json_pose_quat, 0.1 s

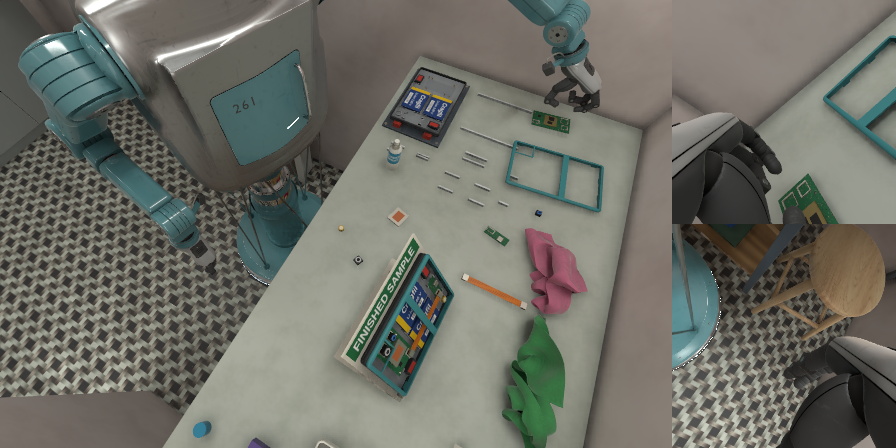R 91 -303 714, -58 -24 -78, 79 5 -61, 96, tips 15 -12 123, 21 106 124, 4 106 125. L 515 646 908, 2 1 -100, -90 -43 -2, 22, tips 16 -21 106, 17 -73 108, 6 -43 74. Base. Camera 602 -218 1544, -34 28 -90, 67 75 -2
{"right": {"position": [0.091, -0.303, 0.714], "rotation": [0.148, -0.623, -0.708, 0.299], "gripper": 0.096, "thumb": [0.015, -0.012, 0.123], "index": [0.021, 0.106, 0.124], "middle": [0.004, 0.106, 0.125]}, "left": {"position": [0.515, 0.646, 0.908], "rotation": [0.009, -0.847, 0.532, -0.008], "gripper": 0.022, "thumb": [0.016, -0.021, 0.106], "index": [0.017, -0.073, 0.108], "middle": [0.006, -0.043, 0.074]}, "base": [0.000, 0.000, 0.000]}

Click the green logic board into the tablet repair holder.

{"right": {"position": [0.092, -0.304, 0.713], "rotation": [0.149, -0.622, -0.708, 0.298]}, "left": {"position": [0.516, 0.644, 0.909], "rotation": [0.009, -0.847, 0.532, -0.007], "gripper": 0.023, "index": [0.017, -0.074, 0.107]}, "base": [-0.008, 0.019, 0.024]}
